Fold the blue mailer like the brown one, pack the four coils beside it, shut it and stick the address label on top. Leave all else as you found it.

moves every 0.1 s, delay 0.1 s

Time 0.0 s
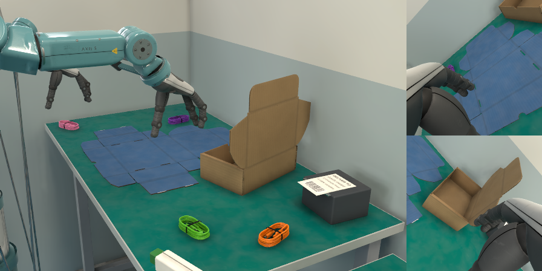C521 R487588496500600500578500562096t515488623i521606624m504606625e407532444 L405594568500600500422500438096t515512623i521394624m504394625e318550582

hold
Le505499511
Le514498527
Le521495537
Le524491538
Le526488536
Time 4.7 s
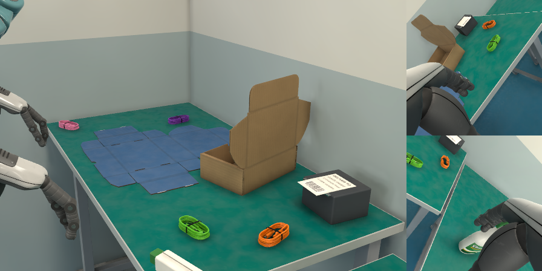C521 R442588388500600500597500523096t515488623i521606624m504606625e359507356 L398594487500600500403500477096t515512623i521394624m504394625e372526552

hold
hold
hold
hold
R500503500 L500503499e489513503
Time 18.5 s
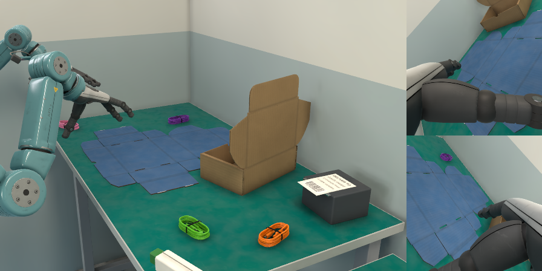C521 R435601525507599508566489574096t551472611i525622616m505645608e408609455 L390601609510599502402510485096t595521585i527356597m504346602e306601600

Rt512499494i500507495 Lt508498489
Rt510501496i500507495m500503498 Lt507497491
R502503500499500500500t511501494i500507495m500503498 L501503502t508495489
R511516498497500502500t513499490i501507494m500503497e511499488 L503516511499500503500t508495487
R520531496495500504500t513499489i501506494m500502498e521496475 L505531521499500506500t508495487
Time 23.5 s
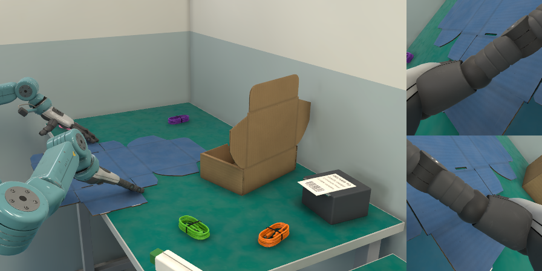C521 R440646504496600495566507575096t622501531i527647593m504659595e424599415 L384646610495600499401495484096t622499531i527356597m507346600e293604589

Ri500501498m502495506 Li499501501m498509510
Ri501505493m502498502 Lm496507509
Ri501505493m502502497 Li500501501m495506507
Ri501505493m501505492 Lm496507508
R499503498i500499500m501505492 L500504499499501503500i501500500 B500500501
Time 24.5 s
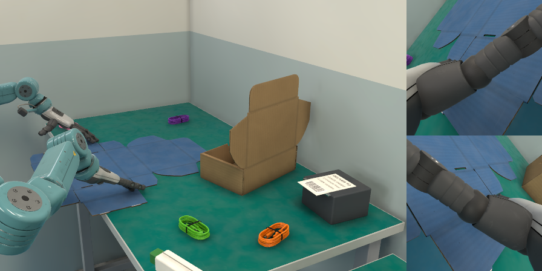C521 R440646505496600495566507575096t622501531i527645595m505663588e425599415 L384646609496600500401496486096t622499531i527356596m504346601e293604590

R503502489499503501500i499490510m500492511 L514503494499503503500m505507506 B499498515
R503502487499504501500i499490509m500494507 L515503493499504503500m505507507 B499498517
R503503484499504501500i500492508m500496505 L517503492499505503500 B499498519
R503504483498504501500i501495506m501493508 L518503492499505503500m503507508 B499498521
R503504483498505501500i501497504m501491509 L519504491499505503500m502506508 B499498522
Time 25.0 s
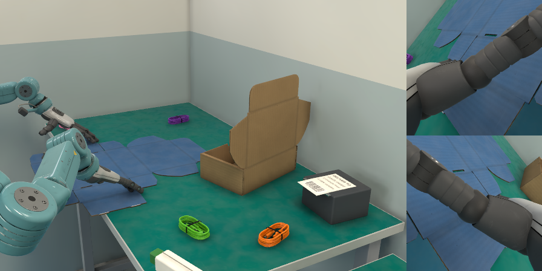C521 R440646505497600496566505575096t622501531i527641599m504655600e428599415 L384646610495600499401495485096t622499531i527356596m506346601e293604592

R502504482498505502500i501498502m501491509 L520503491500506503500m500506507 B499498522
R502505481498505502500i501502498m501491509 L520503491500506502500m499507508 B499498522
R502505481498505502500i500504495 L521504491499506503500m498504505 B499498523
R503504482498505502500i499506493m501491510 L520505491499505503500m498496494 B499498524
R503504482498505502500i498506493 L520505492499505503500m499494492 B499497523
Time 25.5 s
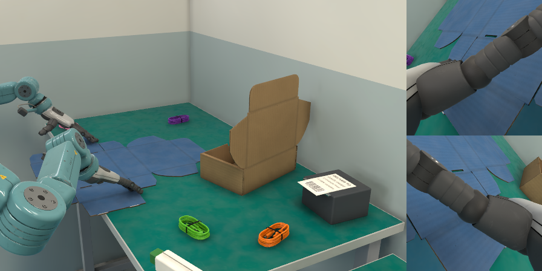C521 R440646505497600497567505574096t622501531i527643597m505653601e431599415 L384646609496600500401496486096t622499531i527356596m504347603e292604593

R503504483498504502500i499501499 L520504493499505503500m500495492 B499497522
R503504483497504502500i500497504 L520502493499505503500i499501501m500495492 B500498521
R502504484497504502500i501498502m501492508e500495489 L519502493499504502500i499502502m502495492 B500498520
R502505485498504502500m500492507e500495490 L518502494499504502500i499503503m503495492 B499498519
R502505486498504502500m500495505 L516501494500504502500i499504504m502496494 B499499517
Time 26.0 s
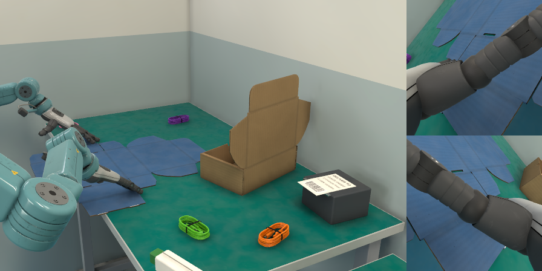C521 R440646505497600497567505574096t622501531i527643598m505653603e437597415 L384647609495600499401495486096t622499531i527356596m505341594e293607592

R501505488498503502500i500503496 L514501495500503502500i499505505m500501501 B499499515
R501504490498502502500i501505493m499495505 L512502496500503502500i499505506m499504505 B500499513
R501503491498502502500i501505493 L509502496i499505507m499506509 B500499511
R501503493498502502500i501505493m500494506 L507503497500502501500m499505506 B500499508
R500504495i500502497m501495506 L504503499i500505506m499504505 B499499505
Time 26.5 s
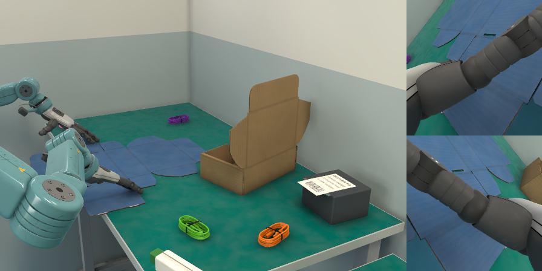C521 R440646505497600496567505574096t622501531i527646594m504653602e439596416 L384646609495600499401495486096t622499531i526357598m505344599e294608591

R500504497i500499500 L502503499i500503503m499505506 B499500503
Rm501494507 L500503499499500503500i501496495m499507507
R499503499m501493508 Li502495493m499508507
R499503499498500502500i500502497m502492508 Lm499507506
Rm502492508 Li501495493m499507507
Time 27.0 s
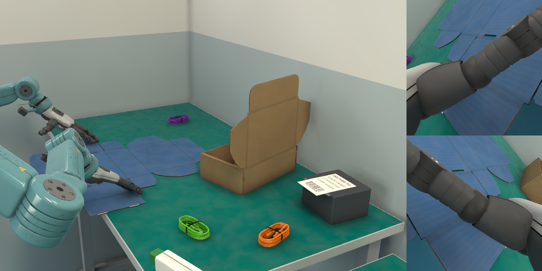C521 R440646505497600496567505574096t622501531i527643597m504654602e439596416 L384646609495600499401495486096t622499531i528355596m504347601e294609591

Rm502492508 Li500497496m500507508
Li499499498m500505507
Li499502503
Rm501493508 Li499504504m500506507
Rm500493507 Lm500507507
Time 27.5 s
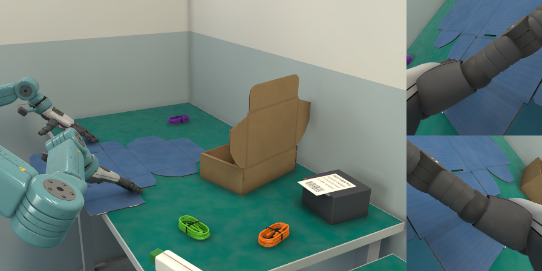C521 R440646505497600496567505574096t622501531i527643597m505653602e439596416 L384646609495600499401495486096t622499531i527355595m504346602e294609591

Lm500507508
R501499500500500500500m500493507 L500499499500500500500m500507507
R508491500501496500500 L496489492500503499500
R516484500501491500500m499495505 L490480481500506499500m500502502
R524487501502487500500m499501499 L484483470500509497500m500498497
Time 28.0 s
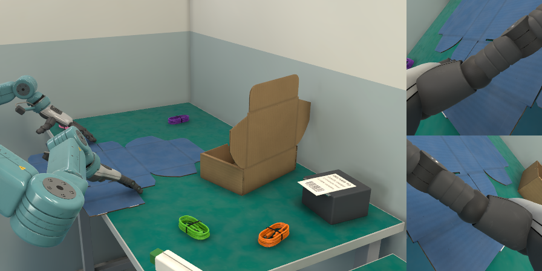C521 R443642505498600498562503578096t622501531i527643597m505647608e440593414 L382642606498600500400498490096t622499531i527357596m504352608e290607591

R528496502503485500500m500505495 L480492462499512495500m500496495
R531502503504484499500m500506494 L480499457499514495500m500497496
R532503503505483499500 L482502456500514495500m500497497
R533504504505483499500 L487506455499514494500e479503482
R533505504504484499500 L492510455498514494500e485507481
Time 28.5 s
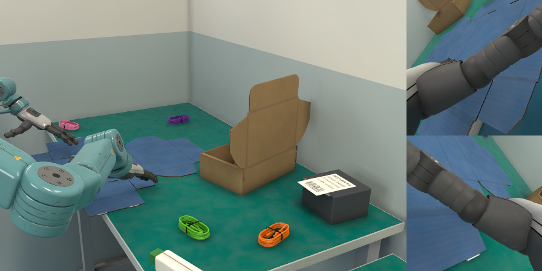C521 R459642507499600504536496593096t622501531i527643597m504653602e442587411 L374640583508600499401508514096t622499531i527357596m504347602e276605584

R532505506504484499500 L497513456498513494500
R533504507504483498500 L500515456498513494500
R533505507504483498500 L502516455498513494500
R533505508504484498500 L502516458498513494500
R532505510504484499500 L501517473498508496500
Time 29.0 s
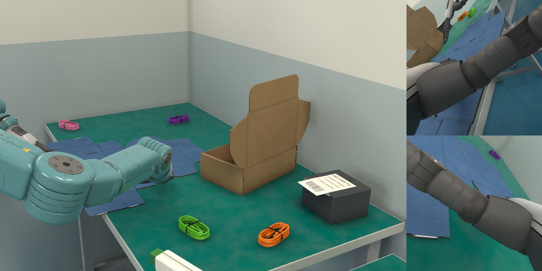C521 R475645510499599510510490599096t622501531i527643597m504653602e444586417 L374647562517598494408518535096t622499531i527357596m504346601e273609577

R531506511504483499500 L500519490499503499500
R527511511504485498500 L500518499
R522516510503488498500 L500514500m500501501
R511515515502492499500 L500511500m500503503
R496509525 Lm501504505
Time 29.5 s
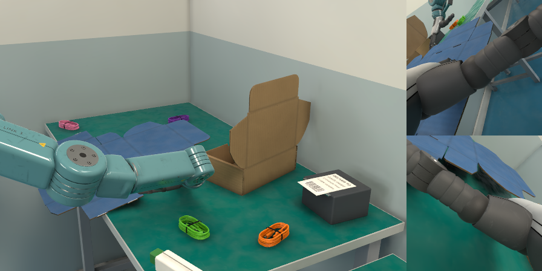C521 R489649516496598517484483597096t622501531i527643597m504653602e445590439 L374655557520598492411521539096t622499531i527357596m504345600e273611574

R485503534 Lm501505506
R480500538 Lm501505507
R480500539e496498521 L499500500
R481501537 L500499500
R485501529 L500495500m501501500
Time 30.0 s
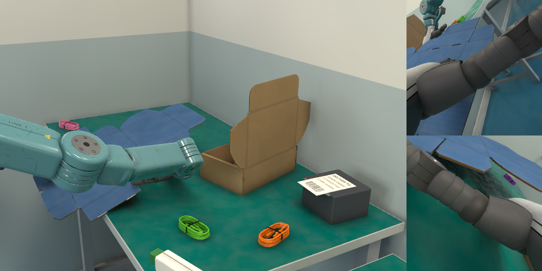C521 R479651537497599517483483597096t622501531i527643597m504653602e442590456 L374656557520598492410521539096t622499531i527357596m505348604e273611574

R493502515 L502488501m501495492
L510483503m500495492e511505505
R501501500 L525482506e527513507
Rm500499500 L539485509m499501501e541518509
L546491511m499502504e550519509
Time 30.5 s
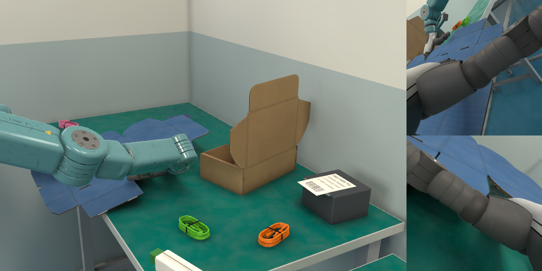C521 R477651541497598517483482597096t622501531i527643597m504653602e440590459 L383648559519598492410521539096t622499531i527357596m505344598e283616577

L547498511
R500499499 L544504510
R500498499m500499502 L534510508m500501501
R500497499500499500500m500497505 L518518504m500501501
R499495500m500496506 L506523502m499503503
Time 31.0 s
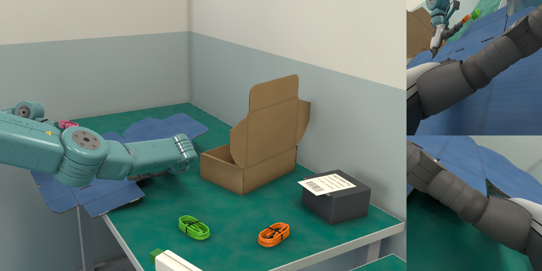C521 R477651540497599517483483597096t622501531i527644597m504653602e441590458 L402650564519598492411521540096t622499531i527357596m506345600e302621579

R498493500500499500500m500498503 L500525501m497506506
R497490499500498500500i501505493m501500500 L499523500i500502503m496510511
R495484498500496500500i502505493m500503496 L498518500i500505507m495514515
R492480495501495500500m500504495 L498514500i500505507m494513514
R488477493501494500500i503505493m500505494 Li500506508m493512514
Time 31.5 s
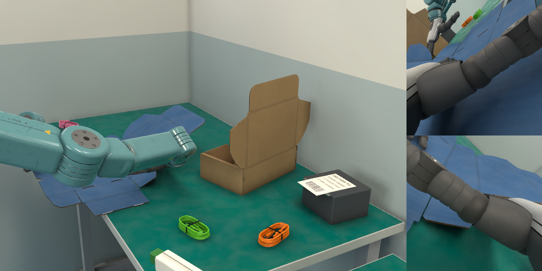C521 R475645539496599517478483596096t622501531i527644596m505651605e443589453 L404656564526596490412528539096t622499531i527352592m505342595e301622577

R484477491500493500500m500505494 Li500508510
R482479491500492501500i503505493m500503496 Li501510512m493510512
R481481491500492501500i503504493m500500499 Li502513514m494512513
R480484491501494500500i503504493m500499501e506493480 Li503513514m495513514
R477488488500495500500i502504493m500498502 Li503513514m495514515
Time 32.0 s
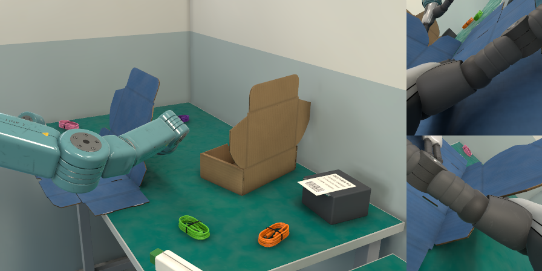C521 R465634534495599516466483593096t622501531i528648591m505655600e446586442 L404655564527596489413529539096t622499531i527354594m504343597e300622577

R474492486 Li504514514m496513514
R472496486i502504493m500499501
R472502486i502504493
R473506486i502503495 Lm495513513
R475511487i502501498 Li502513513
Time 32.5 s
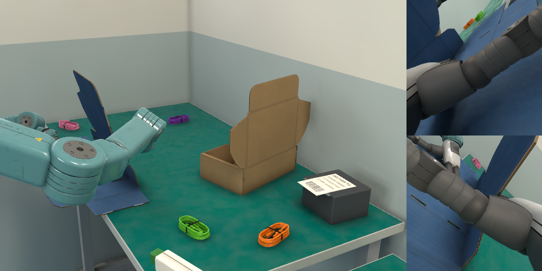C521 R451633526494599516465483592096t622501531i527651586m505653602e446586429 L404655564527596489413529539096t622499531i528355595m505344599e301622577

R479513489i502497504 Li501513513m494512513
R483514491i502493511 Li500513513
R488512496498499499500i502488515 Lm493511512
R495508504494499498500i502488515 Li500513513m493514514
R500504511490499496500i500487514 Li500513513m493515515
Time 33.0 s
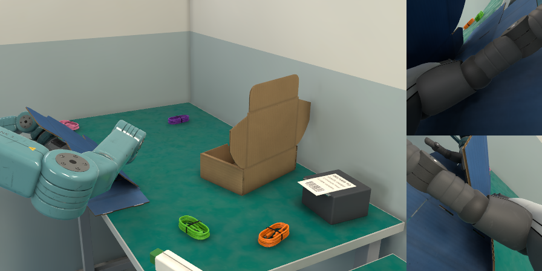C521 R443638523495599514464485592096t622501531i528646594m505653602e445588425 L404655564527596489413529539096t622499531i527355596m504344599e301622577

R501504514487498495500i499487514e507488529
R499507510488498496500i498486513 Li501512512m494515515
R496513503 Lm495515514
R493519498495499498500i501490509 Li502511511m496515514
R493522496i504493507 Li503511510
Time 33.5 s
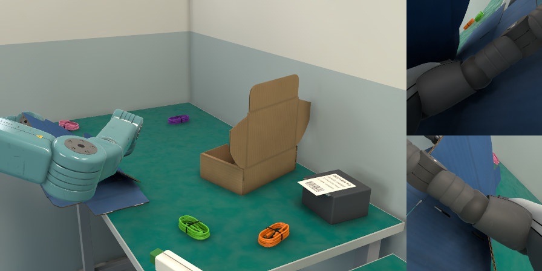C521 R442638526498600505463495593096t622501531i523642598m505653602e447585433 L404655564527596489413529539096t622499531i526356596m504345600e301622576

R494522497i508493507 Li504510510m497515515
R495520498i512492508 Lm497514514
R496517499i512490511 Li504511510m498514514
Ri512491510 Li504512511
Ri512490511 Li503513512m497515515
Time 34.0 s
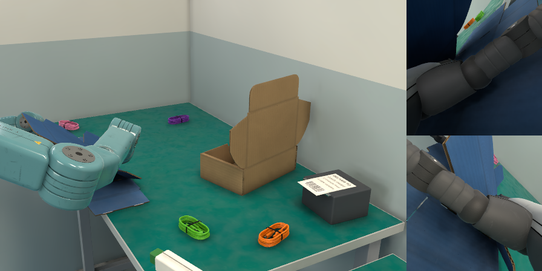C521 R441641525497600508465492593096t622501531i524647592m505653602e446587430 L404655564527596489413529539096t622499531i528356596m505345600e301622576

Ri512486515 Li502512512m496515515
Li501510511m495515515
Li500509510m494515515
Ri512486514 Li499510510m493515514
R498505498i512488513 L496516501i499511511m493515515
R506488494491497496500i512488512 Lm493515515
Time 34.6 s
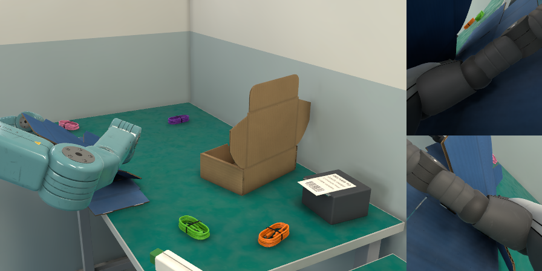C521 R442640525497600508466492593096t622501531i525647593m505653602e446587430 L404655564527596489413529539096t622499531i526356596m504345600e300622576

R515474487492499496500i512489511 Li500512511
R522466479494501497500i511494505 Li501512511m494515514
R525469472496503498500i502499500 Li501512512m495514514
R526478466498505499500i492506493e500481470 Li502512512m496514514
R526486461499507500500i487506493 Li503511511m497515515
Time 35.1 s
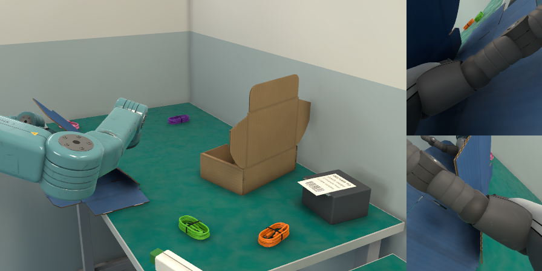C521 R450627515500600501469499595096t622501531i536639601m505653602e448577421 L404655564527596489413529539096t622499531i526356596m503345600e300622576

R526489458499508500500i487508490 Li504512512m498515515
R521493466499506500500i488505493 Li504512512
R511497483i499500501 Lm498514514
R504500496i505497505 Li503513512
Ri507496506 Li502513512m496515514
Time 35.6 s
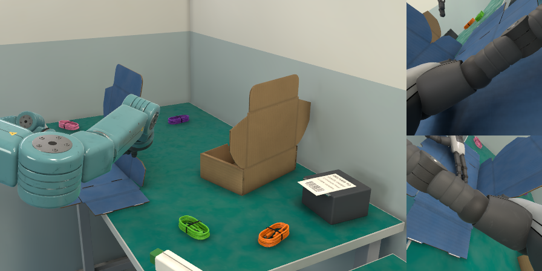C521 R460622499500600500478500598096t622501531i521647592m505653602e445574409 L404655564527596489413529539096t622499531i528356596m505345600e301622576

Li500513512m495515514
Li499513512m494515514
Li498513512m493515514
R502502502 Li498512511m493514513
Li499511511m493513513
Li500509510
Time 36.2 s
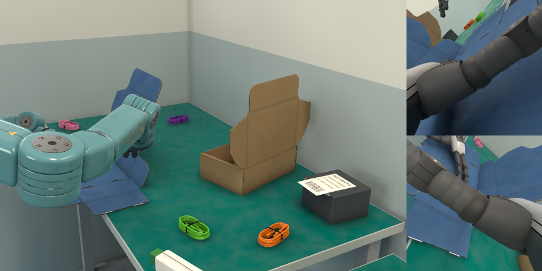C521 R460622499500600500478500598096t622501531i526644596m505653602e445574409 L404655563527596489413530539096t622499531i526357597m503346600e301622576

R501502501 Li502508509m495512512
Li503509510m497513513
Li504511511m498514514
R502501502 L497515503i504510510m498515515 B499500499
R504501505 L498515505i504509509m498515515 B497500497
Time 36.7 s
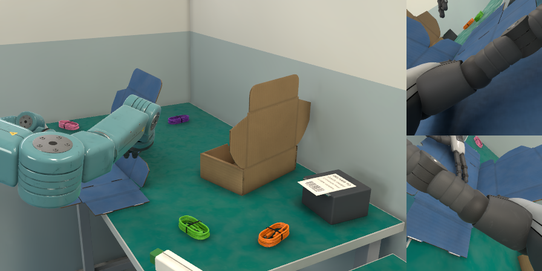C521 R460623499500600500478500598096t622501531i526644596m505653602e445574409 L404655564527596489413529539096t622499531i527355595m504344599e300622576

R506500509500499500500 L499516507503499510500 B494500495
R508500511 L500516508503498510500i502509509 B491500494
R509501514500498500500 L500515510503498510500i500510510m495515515 B489501492
R510501516500498500500 L501515512503498510500i499511511m493515515 B488501490
R511501518500498500500 L501516513503498510500i498512512m493515515 B487501489
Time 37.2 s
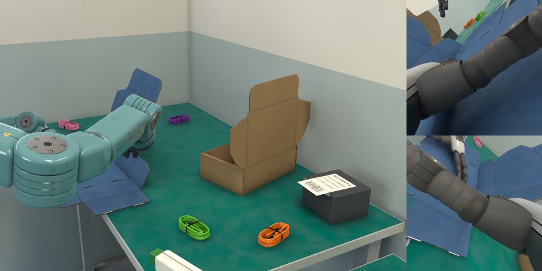C521 R460623499500600500478500598096t622501531i526644596m505653602e441575411 L404655564527596489413529539096t622499531i528356595m505344599e301622576

R512501519500498500500 L502516514503497509500i497513512m492515514 B486500489
R513501519500498500500 L502516516503497509500i498513513m493515515 B485500489
R513501519500498500500 L503516516503497510500 B485501488
R512501519500498500500 L502516516503497510500i501511511m495515514 B485501488
R511501519500498500500 L502516515503497510500i502512511m497515514 B486501490
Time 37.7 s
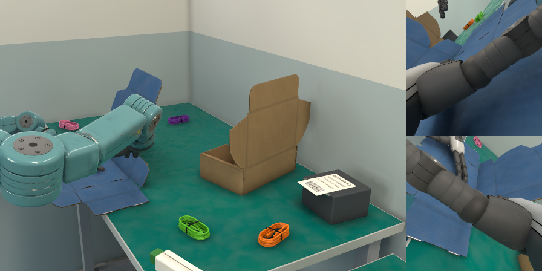C521 R460622499500600500479500598096t622501531i526644596m505653602e436576414 L404655563527596489413529539096t622499531i525356596m503345600e301621575

R510502516500498500500 L502516514503497510500i503512511m498515514 B488500491
R509501514500498499500e503496517 L500517512i504512511m499515514 B490500492
R508501512 L499517510502498510500i504510511m499514514 B492500493
R506501509500499500500 L498517507i503509509m498513513 B494500495
R504501505 L497517504503499510500i502509509 B496500497
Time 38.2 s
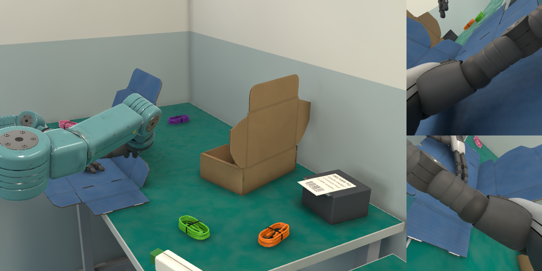C521 R460623499500600500479500598096t622501531i526644596m505653602e429575418 L404655564527596489413529539096t622499531i528356597m505345600e301620574

R503501502 Li501509509m496514514
Li500509509m495515514
Li499509509m494515515
Li498508508
Li498509508m493515514
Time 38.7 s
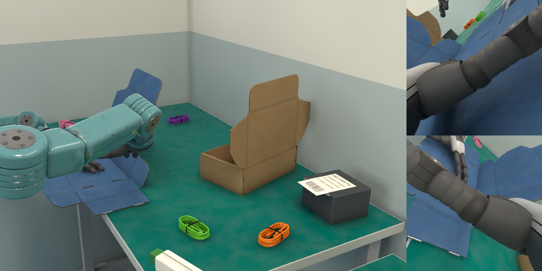C521 R460622499500600500479500598096t622501531i526644596m505653602e428575418 L404655564527596489413529539096t622499531i527356596m505345600e301620574

Li498510509
Li499510510
Li501509509m496515514
Li502506508m497514514
Li504505507m498513514
L501501501500500500500t499503507i502512513m499521518
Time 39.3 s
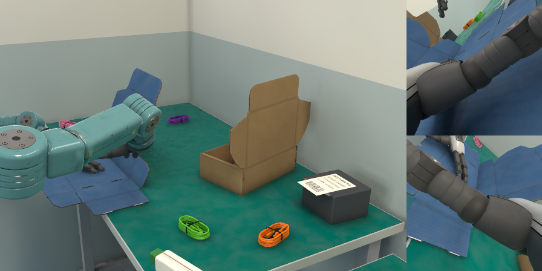C521 R460622499500600500479500598096t622501531i526644596m505653602e428575418 L404655564527596490413529539096t622499531i526355595m504344599e301620574

R487506499501501500500 L504490502501503502500t487512540i495546531m500555527
R466511497502502500500 L506479505503506508500t464517566i494541527
R452515496503502501500 L504475508505508512500t435513573i494534518
R448516497504502501500 L504476509505508513500t410502554
R449517496504502501500 L506474509505509511500t424497529i499508503
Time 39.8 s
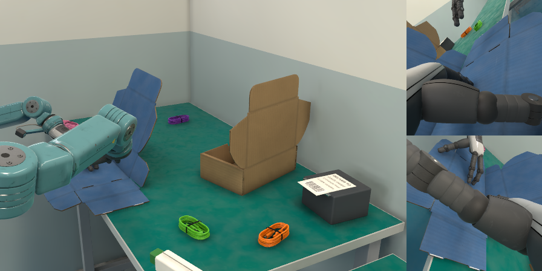C521 R446627498500600504481497598096t622501531i526644596m504653602e427578409 L407644565522597489416525548096t579513604i521394624m504390624e307617578

R449517495504502502500e491507476 L507474508505509509500t451491512i500503500
R449516497503502502500 L508477504504510506500t480494503m500505501
R449514498503501501500 L508482501504511505500t495496501i500501500m500501500
R448513500503501501500 L509489499503511505500t499485503i500508502m500505500
R448511504 L509495497503511504500t500499500i500501500m500499499
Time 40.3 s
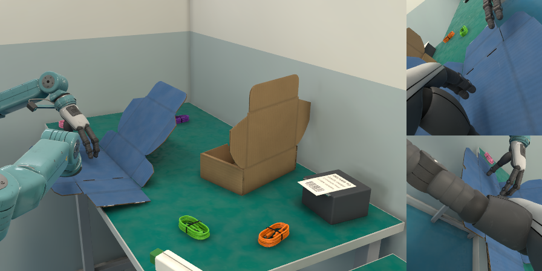C521 R416636496499599510485490598096t622501531i526644596m504653602e421585396 L411632568507600494425509566088t515504625i521402626m504401626e324606585

R448510507502500501500 L508500496503512503500t500493501i500505501m500501500
R449509507 L508503495503512502500t500507498i500495499m500499500
R451513507498501500500 L509504495502512502500t500504499i500497499
R456519506493503499500 L508505494502511503500
R466528506495507499500 L506511496502508502500
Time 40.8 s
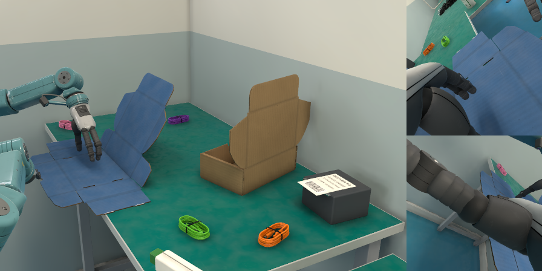C521 R389643499499600508488492599096t622501531i526644596m504653602e417597403 L416633565501600498441502581089t515505625i521402626m504401625e335602583

R478537507500511500500 L503518499i500499500
R489541510502514500500 L500521500
R496540515502516500500 L499519500
R502520520501517500500 L500516500
R507494523500518500500 L500515500
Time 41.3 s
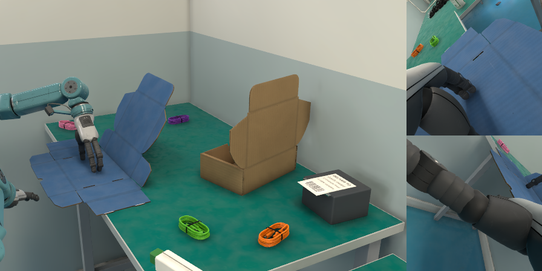C521 R383660506500600508513492599096t622501531i526644597m504653602e404614409 L416640565502600499443502582090t515506624i521401625m504402625e336604581

R507480518500513499500 L499516501
R503480508499506500500e504499514 Lm499497501
R501480502498501500500m499501499
R502478502497500500500m498503497
R504475503497500501500m497505494 Lt499497500m499496501
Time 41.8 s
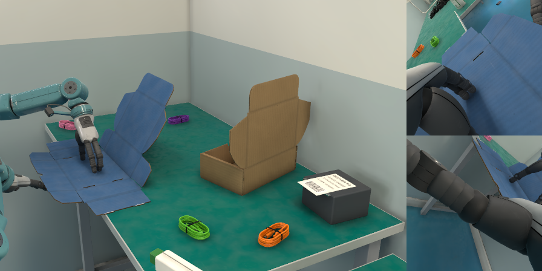C521 R384650510501600505525495597096t622501531i526644597m506651605e405615417 L417640564502600499443502582091t516507624i521401625m505403624e336604581

R507473505496500501500m496507491 Lm499495501
R511473507496500501500m495507490
R514474509496500501500 Lt499496501m498495502
R517476511495500501500m498506491
R520478513495500501500m500504493 Lm498494502
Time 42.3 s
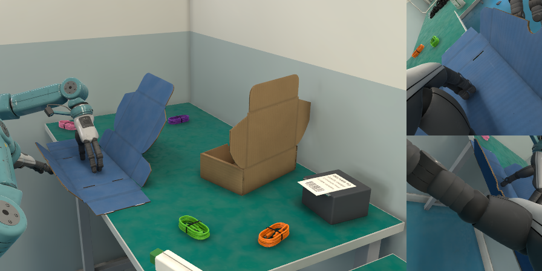C521 R389637513499600495525505597096t622501531i526644597m502654600e411609427 L417640564502600499443502582091t515507624i521400625m505402625e336604581

R523482514495500501500m503504495 Lt499496501
R525487515495500502500m504504496 Lt499496501
R525492516496500502500m503500501e510484515 Lm498494501
R525497515496500501500m498500501 Lt499496501
R523502514495500501500m493500500 Lm498493501
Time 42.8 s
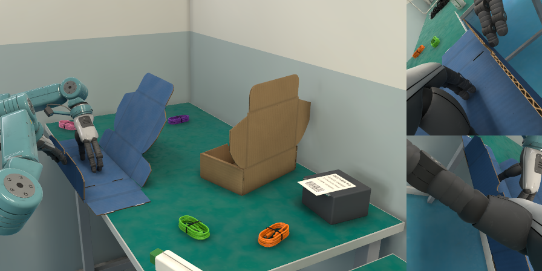C521 R400631519496599486524515596096t622501531i526644597m510650605e416601436 L416640564502600499443502582090t515506624i521400625m504402625e336605581

R520506512495501501500m487502498
R517508510496501501500m485504495 Lt499496501
R515510507m485505493 Lt499496501m497493501
R513510505m486506490
R513512505498502500500m487509487 Lm498492501
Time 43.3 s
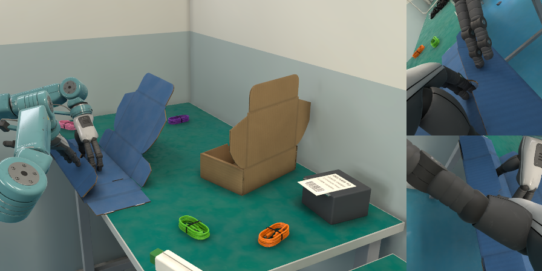C521 R405633522495598482522519596096t622501531i526644597m504650605e416599439 L416640564503600499443502582090t514506625i521400625m504402626e336605581

R512513505m488511484 Lm499492500
R511512504m488511484
R510510503 Lt501496500
Rm489504492
R507492497494504502500m490504492
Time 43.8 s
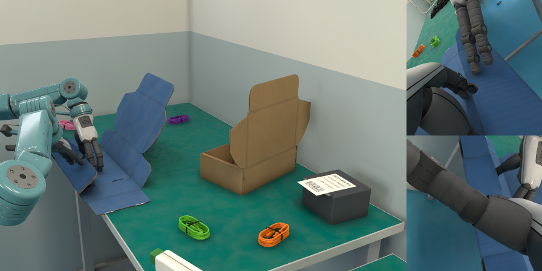C521 R406635523497599484521517596096t622501531i526644597m504657598e416600438 L416640564503600499443502582092t514506624i521400625m503398625e336605581

R505473489491504503500m490503493
R501462477490504503500m492497502 Lm500496501
R496464466491502502500m502489513 Lm499497501
R494473458493501502500m508493511 Lm499498501
R494481453495501502500m508497505e510489469
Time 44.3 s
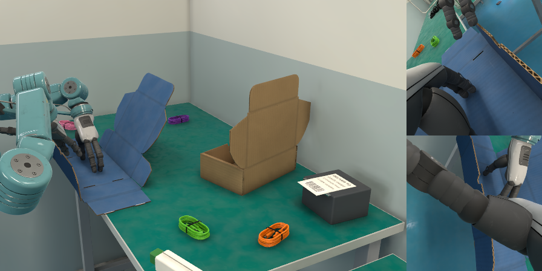C521 R405619509493596473524528593096t622501531i526644597m499652602e421593435 L417640565502600499443502582092t516506624i521400625m504398625e336604581

R493487449495500502500m505501500e512483461 Lm499499501
R493489449495500502500e513475457
R495493463e509479468 Lt499495502m499500501
R499497484498500501500m501500500
Lt499494502m499500501
